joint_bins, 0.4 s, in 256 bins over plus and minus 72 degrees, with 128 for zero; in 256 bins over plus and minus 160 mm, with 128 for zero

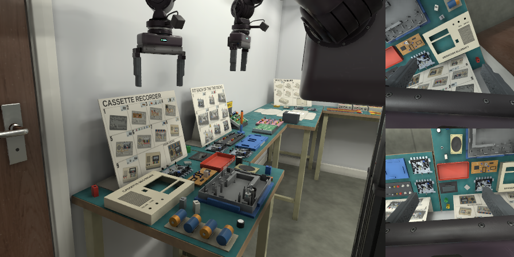R joints -24 137 47 123 -73 41 159, 392 -209 1179, 0 0 -100, 0 100 0, 110. L joints 136 34 -127 104 -73 33 123, 478 181 1137, 0 0 -100, 51 86 0, 110. Torso joints 791. Base. Camera 63 758 1183, 46 -86 -24, -88 -48 3

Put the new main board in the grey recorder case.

128 128 128 128 128 128 128 255 131 144 115 139 133 118 45 255 127 128 128 128
